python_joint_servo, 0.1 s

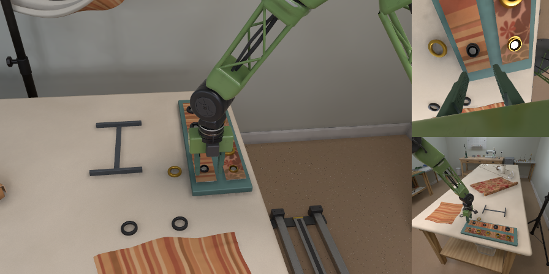R joints -4 34 118 0 28 59, 744 51 55, 0 0 -100, -81 -58 0, 52. Torso joints 666. Base. Camera 419 741 784, 34 -70 -62, -88 -47 4
arm.servo_j([-0.075, 0.598, 2.051, -0.003, 0.491, 1.024])
arm.gripper.move(0.052)
torso.move(0.666)
base.move(0.000, 0.000, 0.000)

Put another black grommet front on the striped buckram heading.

arm.servo_j([-0.149, 0.602, 2.040, 0.005, 0.498, 1.091])
